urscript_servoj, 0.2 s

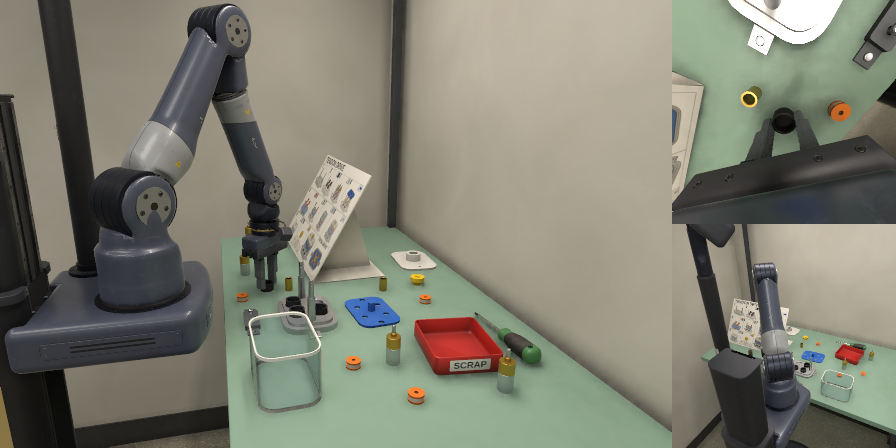R joints -41 41 116 0 22 86, 299 210 842, 0 0 -100, -71 -70 0, 31. Torso joints 540. Base. Camera 212 -859 1276, 23 94 -27, 97 -23 0
servoj([-0.7163, 0.7226, 2.0306, 0.0074, 0.3895, 1.4984])
rq_move(183)
set_torso([0.540])
set_base([0.000, 0.000, 0.0000])

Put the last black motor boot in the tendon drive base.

servoj([-0.7151, 0.6999, 2.0329, 0.0063, 0.4098, 1.4984])
rq_move(255)
set_base([0.000, 0.000, -0.0002])
